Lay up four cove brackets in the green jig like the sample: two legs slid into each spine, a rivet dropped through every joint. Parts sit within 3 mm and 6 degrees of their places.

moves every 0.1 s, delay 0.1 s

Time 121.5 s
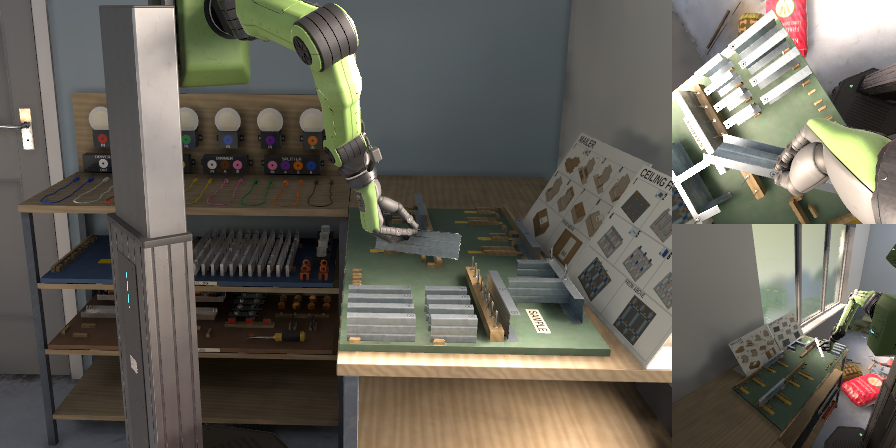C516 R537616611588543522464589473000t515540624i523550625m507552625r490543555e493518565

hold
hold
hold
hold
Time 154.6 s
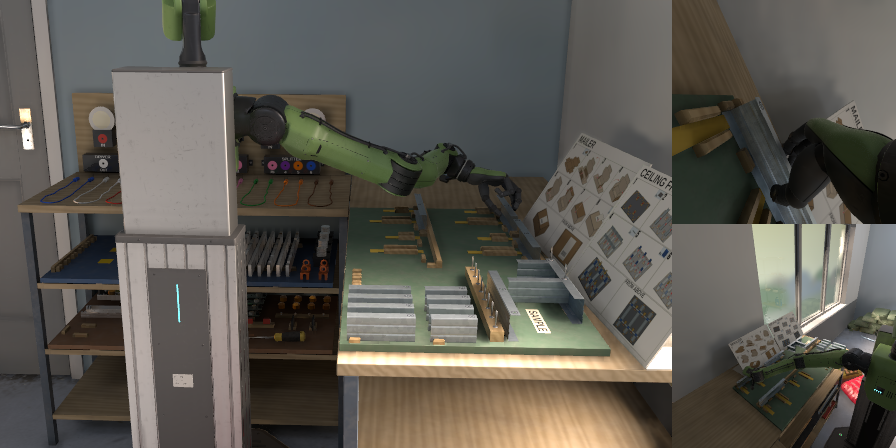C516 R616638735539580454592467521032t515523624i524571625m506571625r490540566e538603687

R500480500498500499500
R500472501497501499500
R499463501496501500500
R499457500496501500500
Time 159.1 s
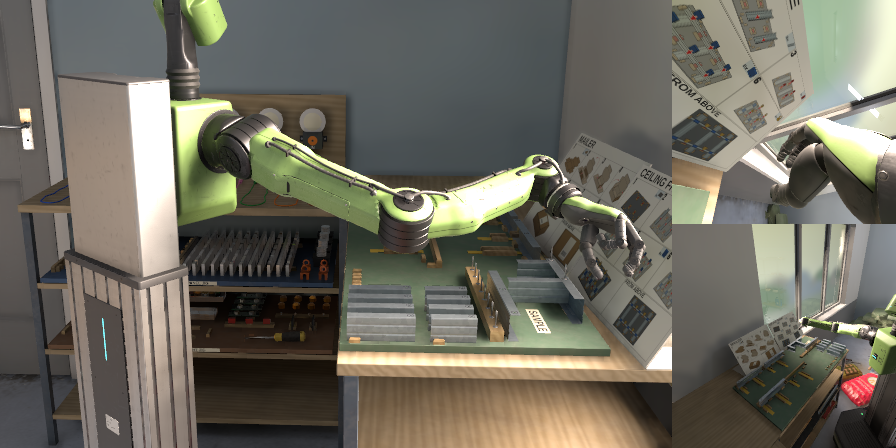C516 R614613538497576435586468459033t515523624i524571625m506571625r490540566e526594551

B500500484
R500499502
hold
hold
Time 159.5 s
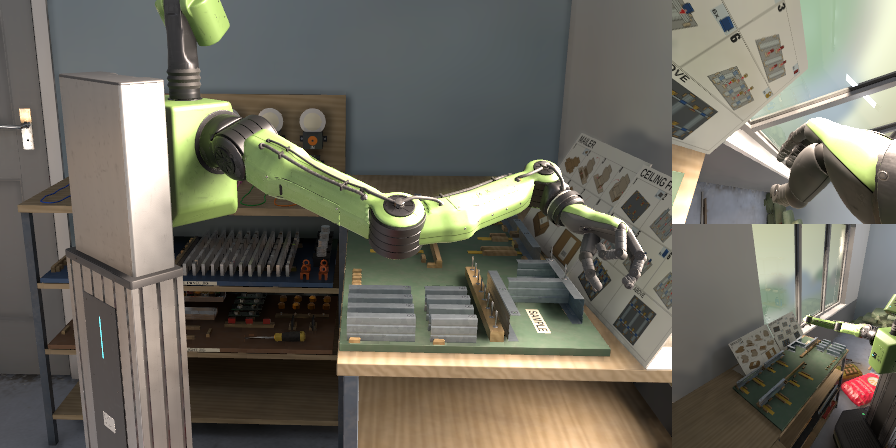C516 R610613528494576435583468455033t515523624i524571625m506571625r490540566e523594545

hold
R500500500500500500500
hold
hold
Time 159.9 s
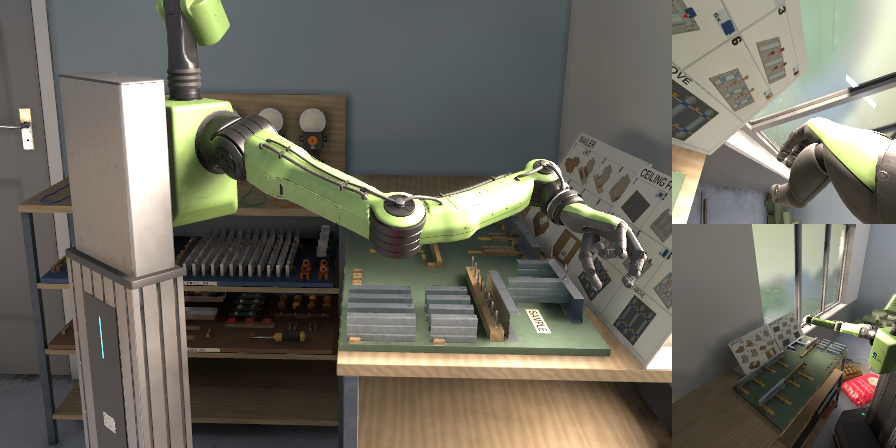C516 R610613529494576435583468455033t515523624i524571625m506571625r490540566e523594545

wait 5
R506503498500498498500t501502500i499499500m500499500
R512506495501496495500t501510498i499495499m500496499r500500499
R519510491501494493500t501503500i500498500m500499500r500501500
R523513489502492491500t501511498i500494499m500495499r500501498
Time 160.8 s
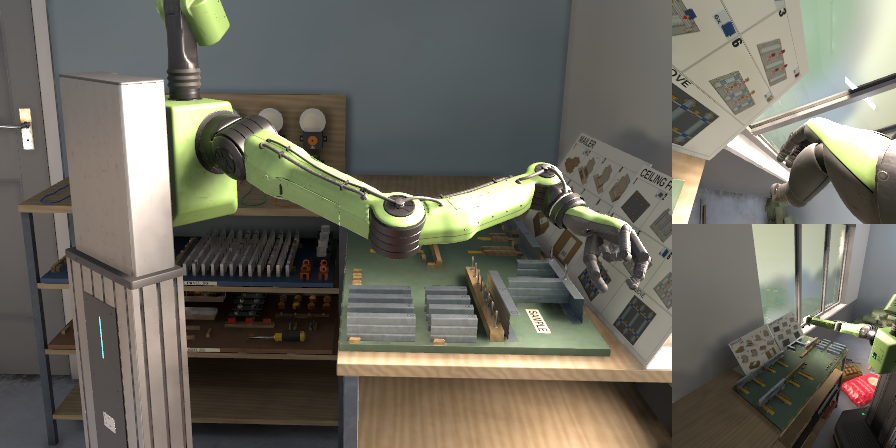C516 R612614528498576436584466457028t515526624i523569625m506570625r490540566e523595545

R524515489503491490500t500500501i500500501m500499500r500500501
R523514490503491490500t499495501i500501501m500500501
R521514490504491491500
R519514491504490491500i500501500
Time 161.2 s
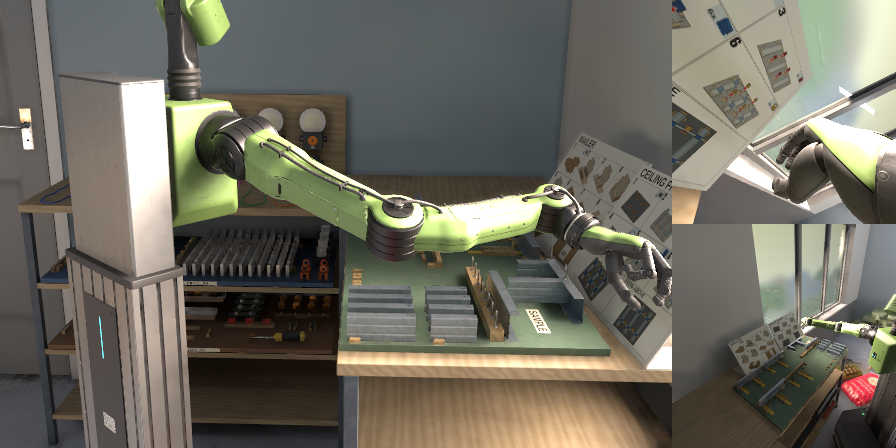C516 R623620523516578439583456466022t515530624i523567626m506567625r490540566e522595544

R517514492504490491500
R515513491505490492500
R513512492505490493500
R510513493506490493500
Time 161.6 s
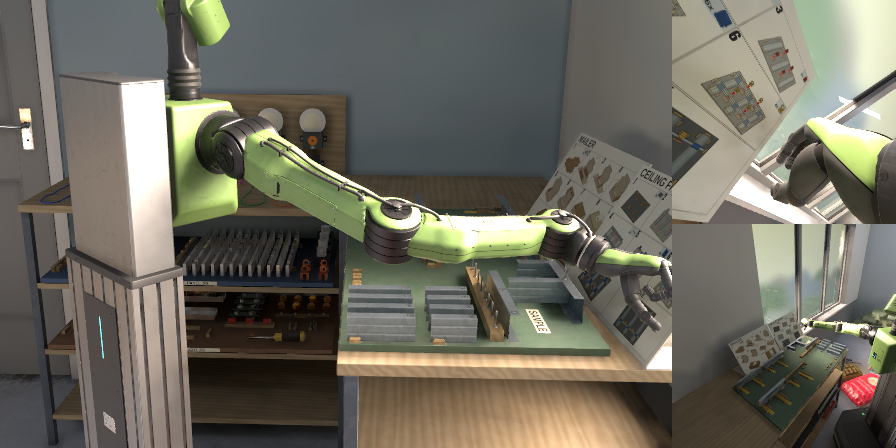C516 R631626519534578448581448475028t515525624i524568626m506568626r490540566e521596543

R507512494506490493500
R505511494506489494500
R503510494507489494500
R502510494508490495500
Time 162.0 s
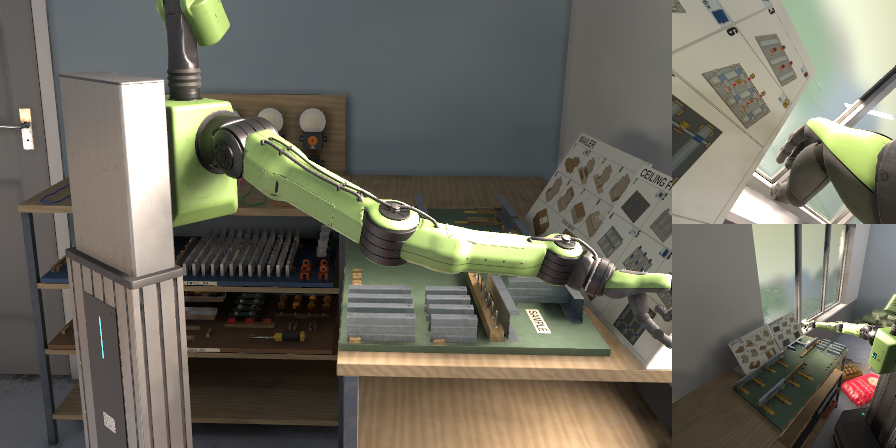C516 R635631517547578459579442481028t515525624i524568626m506568626r490540566e519596541

R499509495507490496500
R497509496507489497500
R496506497507490497500
R496505500506492498500
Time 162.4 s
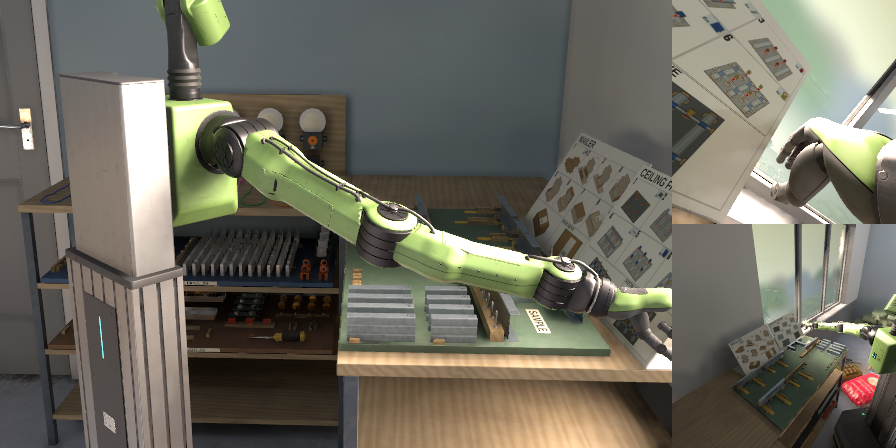C516 R635636515559578478578438488028t515525624i524568626m506568626r490540566e518597540

R497503505503493499500
R499501509501494499500
R500500510501495499500
R500500510501496499500
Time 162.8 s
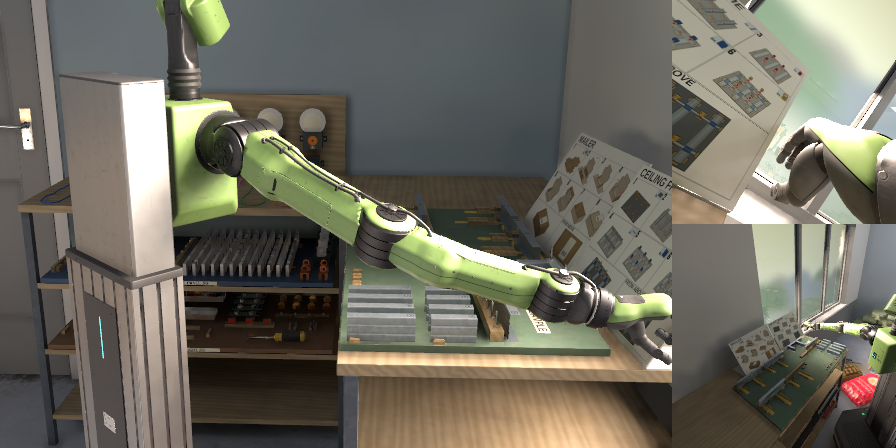C516 R634638517562577489577437493028t515525624i524568626m506568626r490540566e517597539

R500500509501497500500
R500500509501497500500
R500500508501497500500
R500500509501497500500
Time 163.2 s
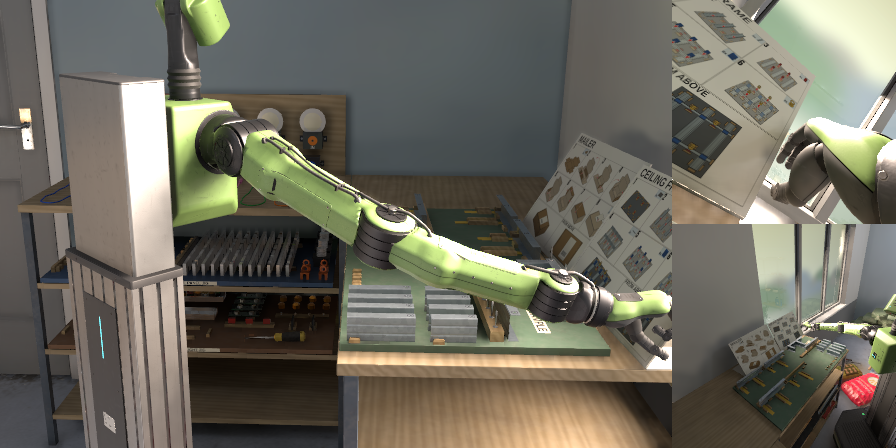C516 R635638521563577494577436496028t515525624i524568626m506568626r490540566e517597539

R500500511501496500500
R500499513500496500500
R500499513500496500500
R500499512501497500500i501501500
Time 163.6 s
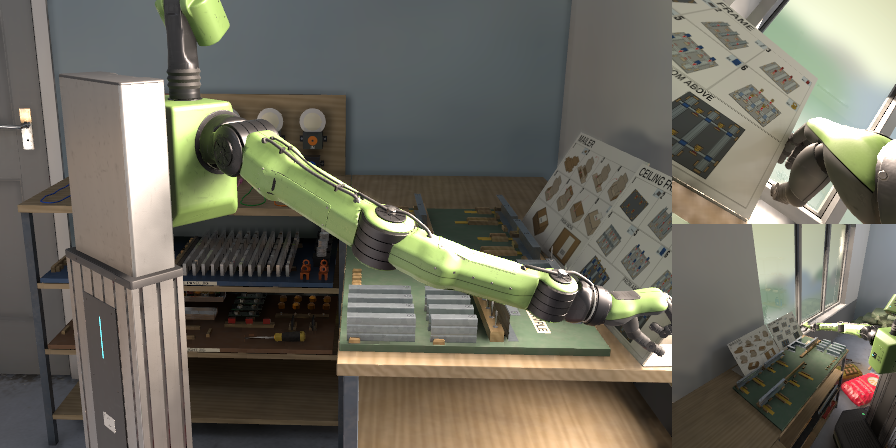C516 R635638525564577498577436499028t515525624i523568626m506568626r490540566e517597538

R500500512501497500500
R500500513500497500500
R500500513500497500500
R499499513500498501500
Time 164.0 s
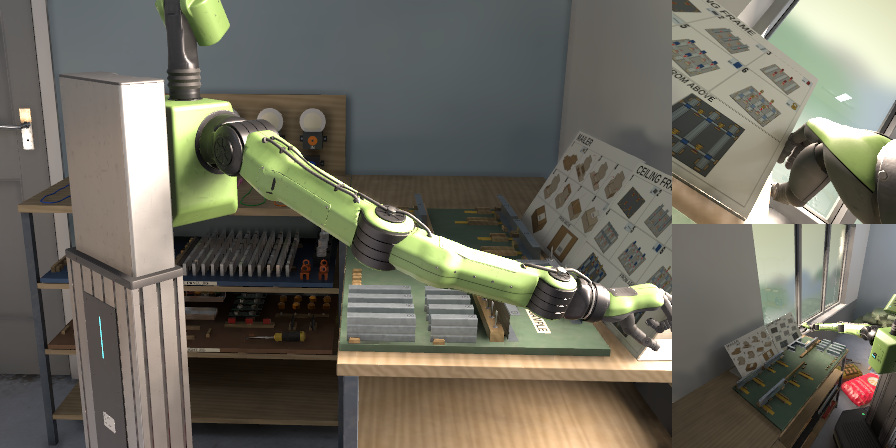C516 R635638530564577501577436501028t515525624i524568626m506568626r490540566e517597538

R499499513
R499499513500499501500
R499500513500498501500i501500499
R499499513
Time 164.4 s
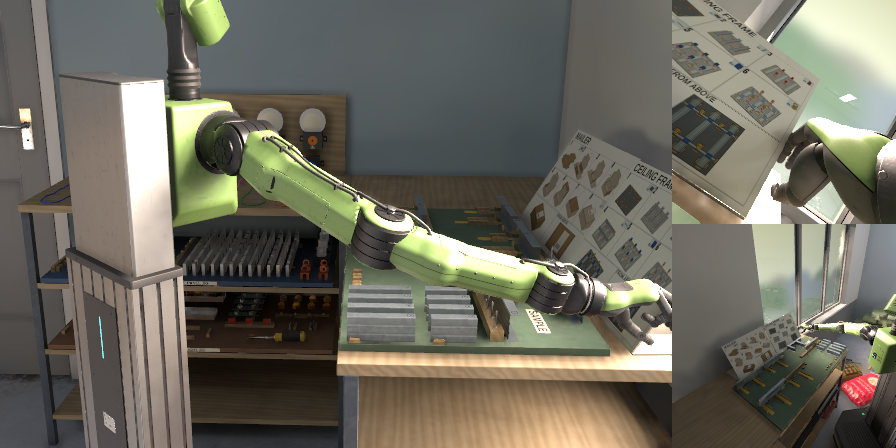C516 R635638536563578503578437503028t515525624i524568626m506568626r490540566e516597537

R499499512
R499499511
R499500507i500501501
R500500503500499500500
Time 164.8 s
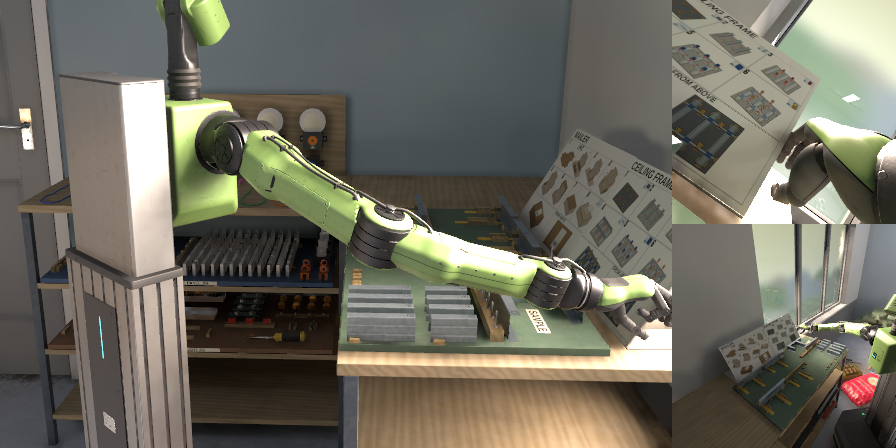C516 R635638541562579504578438504028t515525624i524568624m506568626r490540566e516596537

Ri500501501
Ri500501500
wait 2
R500499496500501500500i499500500
R500499491499503501500
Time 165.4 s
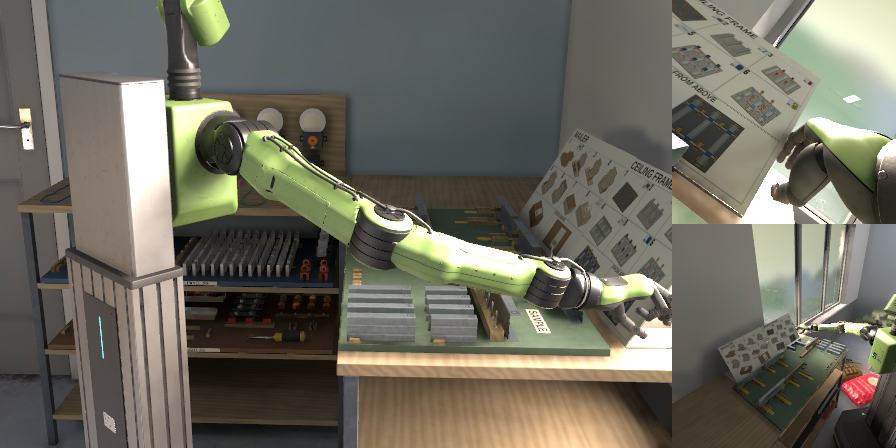C516 R635638541562578504578438505029t515525624i524569625m506568626r490540566e516597537

R501497490497504500500
R503496492495506500500i500499500
R506493494493509500500
R507490494491512500500
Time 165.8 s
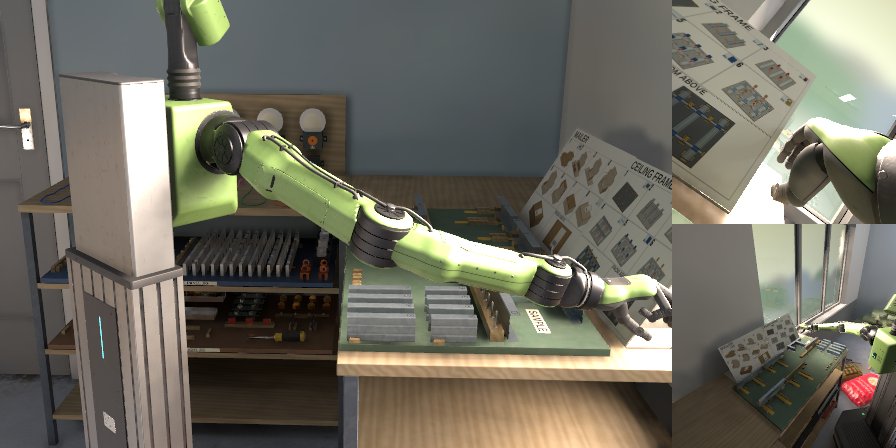C516 R635637537562579498579438502029t515525624i523569625m506568626r490540566e516596537

R505489494490514501500
R503488494490514502500
R500488494491514503500
R498488495491514505500
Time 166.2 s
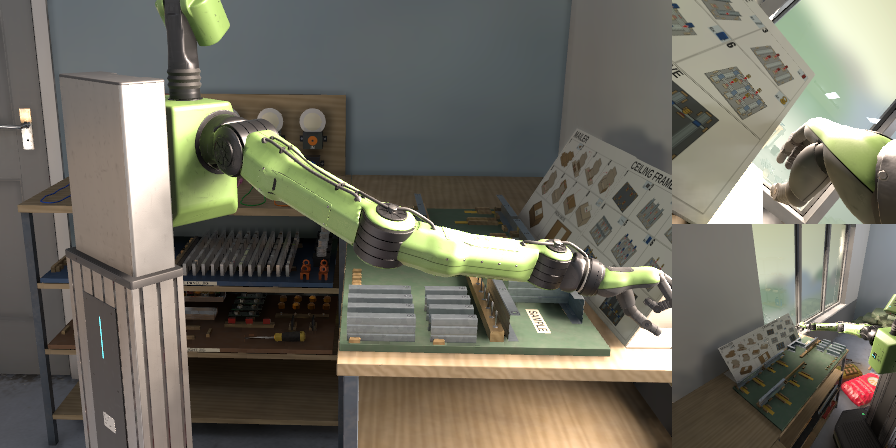C516 R637633534558578475579439496028t515525624i523568625m506568626r490540566e518597539

R495488496492514506500
R491487497493513507500
R488487498493513508500
R486487498494512509500
